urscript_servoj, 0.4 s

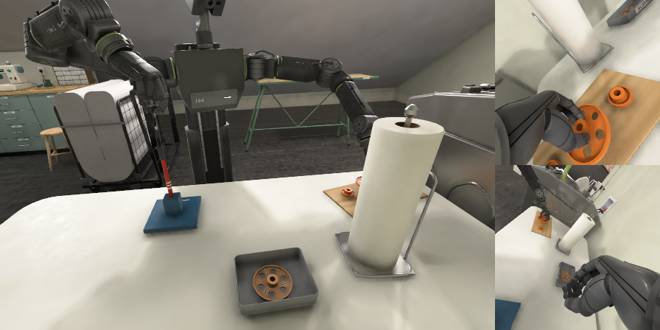R joints 130 62 -116 102 118 -60 -15, 510 -235 381, 0 -1 -100, 65 76 0, 19, tips 13 23 105, 20 56 106, 5 53 105, -9 36 47, -18 35 43. L joints 83 64 -118 74 108 -19 -15, 568 427 54, 1 0 -100, -97 26 -1, 19, tips 13 -23 105, 20 -54 105, 5 -54 105, -8 -34 52, -18 -33 46. Torso joints 704. Base. Camera 1061 -229 487, -83 32 -45, 38 93 -4
servoj([2.2706, 1.0820, -2.0310, 1.7853, 2.0585, -1.0434, -0.2591]) # right
rq_move(195) # right
set_thumb([0.013, 0.023, 0.105]) # right
set_index([0.020, 0.056, 0.106]) # right
set_middle([0.005, 0.053, 0.105]) # right
set_ring([-0.009, 0.036, 0.047]) # right
set_little([-0.018, 0.035, 0.043]) # right
servoj([1.4457, 1.1087, -2.0517, 1.2881, 1.8813, -0.3397, -0.2623]) # left
rq_move(195) # left
set_thumb([0.013, -0.023, 0.105]) # left
set_index([0.020, -0.054, 0.105]) # left
set_middle([0.005, -0.054, 0.105]) # left
set_ring([-0.008, -0.034, 0.052]) # left
set_little([-0.018, -0.033, 0.046]) # left
set_torso([0.704])
set_base([0.000, 0.000, 0.0000])

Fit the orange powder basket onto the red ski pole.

servoj([2.2715, 1.0817, -2.0304, 1.7845, 2.0593, -1.0447, -0.2591]) # right
rq_move(244) # right
set_thumb([0.015, 0.033, 0.103]) # right
set_index([0.018, 0.047, 0.103]) # right
set_middle([0.006, 0.052, 0.105]) # right
servoj([1.7298, 1.2107, -2.1307, 1.6303, 1.4369, -0.5148, 0.2534]) # left
rq_move(242) # left
set_thumb([0.014, -0.036, 0.101]) # left
set_index([0.019, -0.048, 0.103]) # left
set_middle([0.005, -0.048, 0.103]) # left
set_ring([-0.008, -0.034, 0.049]) # left
set_little([-0.018, -0.034, 0.044]) # left
set_base([0.000, 0.000, 0.0003])
